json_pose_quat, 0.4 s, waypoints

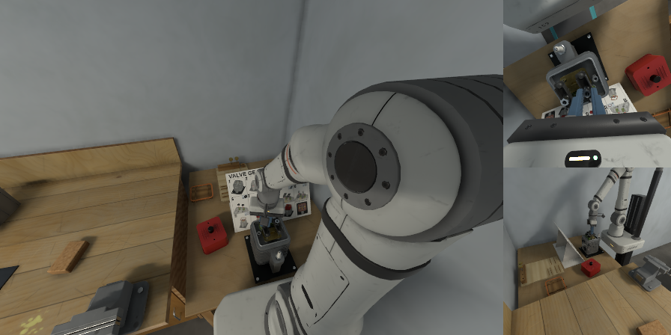R 337 8 225, 0 0 -100, 29 96 0, 14. Base. Camera 7 131 785, 75 -16 -64, -21 -98 0
{"arm": {"position": [0.337, 0.008, 0.225], "rotation": [0.000, -0.147, -0.989, -0.001], "gripper": 0.014}, "base": [0.000, 0.000, 0.000]}

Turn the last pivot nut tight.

{"arm": {"position": [0.337, 0.009, 0.225], "rotation": [0.000, -0.479, -0.878, 0.000], "gripper": 0.000}}
